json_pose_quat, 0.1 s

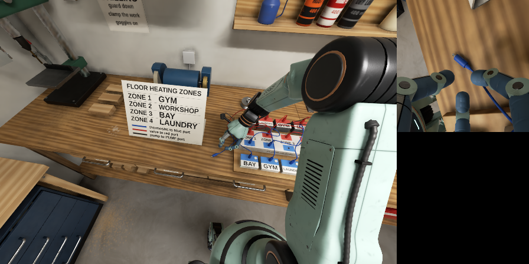R 400 139 74, -30 44 -85, 48 -70 -53, 24, tips 0 -20 146, 17 10 146, -17 10 146. Base. Camera 41 219 675, 57 7 -82, 13 -99 0
{"arm": {"position": [0.400, 0.139, 0.074], "rotation": [0.263, -0.919, -0.282, 0.081], "gripper": 0.024, "thumb": [0.000, -0.020, 0.146], "index": [0.017, 0.010, 0.146], "middle": [-0.017, 0.010, 0.146]}, "base": [0.000, 0.000, 0.000]}

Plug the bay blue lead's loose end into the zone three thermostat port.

{"arm": {"position": [0.398, 0.142, 0.069], "gripper": 0.023, "thumb": [0.000, -0.021, 0.147], "middle": [-0.017, 0.009, 0.147]}}
